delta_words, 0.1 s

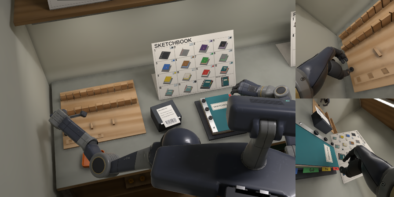R 376 1325 1096, -31 83 46, -86 -45 24, 9, tips 15 30 124, 15 64 126, 6 44 74, -10 40 66, -21 39 60. L -444 1352 952, -7 100 -1, 32 1 -95, 27, tips 15 -26 124, 24 -68 125, 7 -67 125, -10 -41 66, -22 -39 59. Base. Camera 1422, -3 77 63, 100 4 0

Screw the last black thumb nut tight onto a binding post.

R right 0t500500500i500500500m500500500r500500500l500500500 L left 5 down 17 near 4 tipaway 0 close 1t500500500i500500500m500500500r500500500l500500500 B500500500
